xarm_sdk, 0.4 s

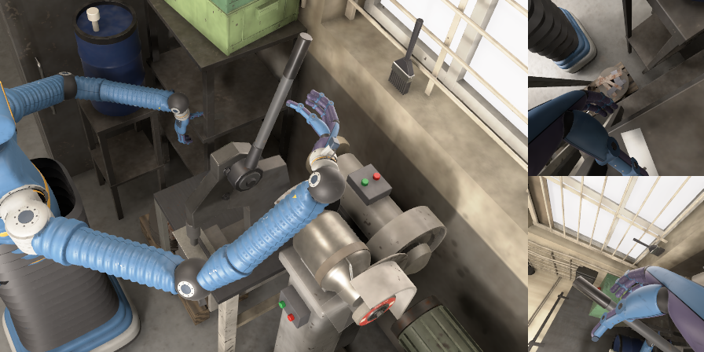R 709 -546 1725, -12 96 27, 95 20 -26, 68, tips 15 0 143, 23 83 142, 6 83 142, -10 84 137. L 797 247 794, 73 15 -67, 66 13 74, 116, tips 15 24 140, 23 -108 142, 6 -108 142, -11 -109 138. Camera 23 -1347 2801, 36 48 -80, 85 -52 6
right.set_servo_cartesian([708.7, -545.9, 1724.9, -44.4, -68.2, -36.1])
right.set_gripper_position(501)
right.move_thumb(15.2, -0.4, 142.8)
right.move_index(22.7, 82.8, 141.9)
right.move_middle(5.9, 83.4, 141.9)
right.move_ring(-10.4, 83.7, 137.2)
left.set_servo_cartesian([796.7, 247.4, 794.3, 132.0, 0.0, 101.5])
left.set_gripper_position(850)
left.move_thumb(14.9, 23.6, 140.0)
left.move_index(23.0, -107.8, 142.5)
left.move_middle(6.0, -108.3, 142.3)
left.move_ring(-10.6, -109.0, 137.5)

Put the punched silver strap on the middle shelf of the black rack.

right.set_servo_cartesian([708.1, -545.6, 1725.2, -44.4, -68.2, -36.1])
right.set_gripper_position(504)
right.move_thumb(14.8, -1.0, 142.2)
right.move_index(22.8, 83.2, 141.8)
right.move_middle(5.8, 83.3, 141.9)
right.move_ring(-10.4, 83.5, 137.2)
left.set_servo_cartesian([720.8, 240.2, 799.8, 132.1, 0.0, 101.5])
left.move_thumb(14.9, 26.6, 138.8)
left.move_index(22.9, -110.1, 142.4)
left.move_middle(5.9, -110.6, 142.3)
left.move_ring(-10.6, -111.3, 137.4)
